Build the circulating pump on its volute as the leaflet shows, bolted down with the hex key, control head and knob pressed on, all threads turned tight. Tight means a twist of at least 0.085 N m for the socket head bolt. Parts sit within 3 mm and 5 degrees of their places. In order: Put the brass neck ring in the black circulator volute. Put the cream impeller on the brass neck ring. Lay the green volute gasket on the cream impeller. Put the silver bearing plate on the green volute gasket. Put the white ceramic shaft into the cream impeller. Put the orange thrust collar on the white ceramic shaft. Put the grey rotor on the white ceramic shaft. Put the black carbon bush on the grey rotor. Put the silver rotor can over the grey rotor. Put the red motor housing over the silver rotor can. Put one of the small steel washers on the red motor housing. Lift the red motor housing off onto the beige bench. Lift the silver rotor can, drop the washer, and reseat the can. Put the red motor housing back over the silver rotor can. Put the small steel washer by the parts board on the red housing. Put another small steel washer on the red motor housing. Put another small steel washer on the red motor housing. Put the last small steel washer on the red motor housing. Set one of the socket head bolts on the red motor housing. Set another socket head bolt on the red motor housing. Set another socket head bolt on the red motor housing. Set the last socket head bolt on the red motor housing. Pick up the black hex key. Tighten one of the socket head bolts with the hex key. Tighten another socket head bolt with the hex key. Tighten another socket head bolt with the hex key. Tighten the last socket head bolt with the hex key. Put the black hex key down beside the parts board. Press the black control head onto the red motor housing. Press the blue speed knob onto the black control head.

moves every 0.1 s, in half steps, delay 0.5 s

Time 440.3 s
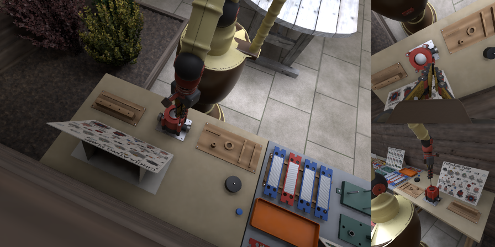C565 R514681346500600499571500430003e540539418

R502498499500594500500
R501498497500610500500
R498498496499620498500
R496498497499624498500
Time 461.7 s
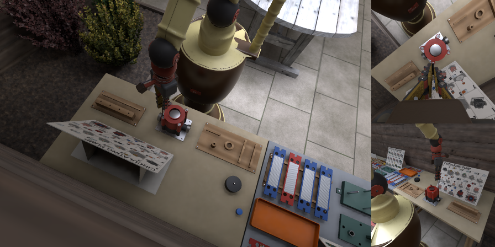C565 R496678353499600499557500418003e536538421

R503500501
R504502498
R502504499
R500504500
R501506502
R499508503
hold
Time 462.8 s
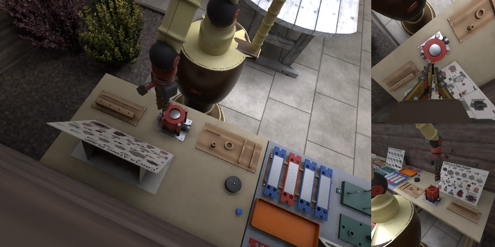C565 R496680353499600499557500418003e535539420

R499498503
R501498502
hold
hold
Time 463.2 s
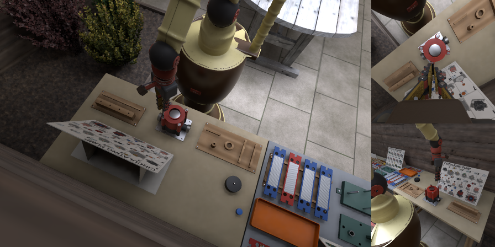C565 R496680353499600499557500418003e535539419

R503498505
hold
R501498506
R496498505502500499500
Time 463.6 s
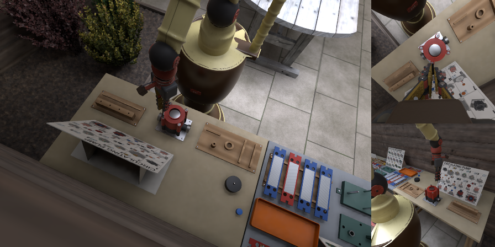C565 R496680352499600499557500418003e535539419

hold
R496498500
R497496499
R499496498
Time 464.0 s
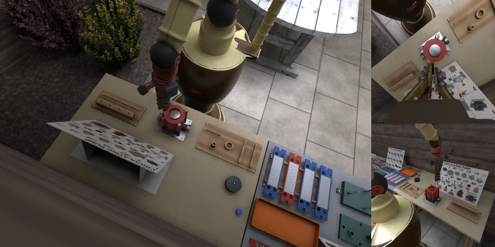C565 R496680353499600499557500418003e536539420

R501498497
R503498501
R504498503
R503498505
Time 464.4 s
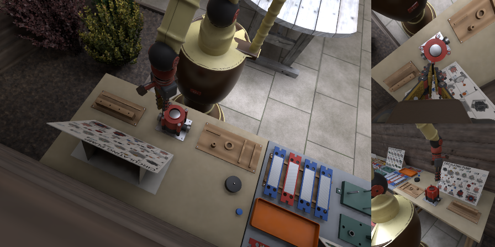C565 R496680353500600500557500418003e535539419

hold
R500500504
R497504504
hold
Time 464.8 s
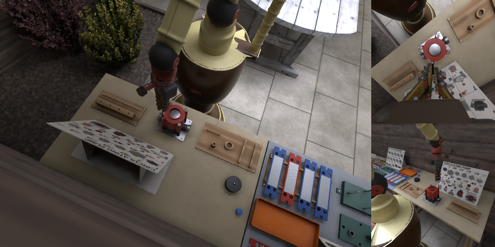C565 R496680352499600500557500418003e535539419

hold
hold
R501504502500530500500
R500504500500564500500
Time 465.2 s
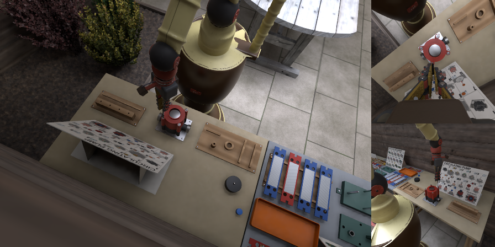C565 R496680353499600499557500418003e535539419

R500504500500594500500
R499504498500612500500
R499504498500622500500
R499504498500624500500
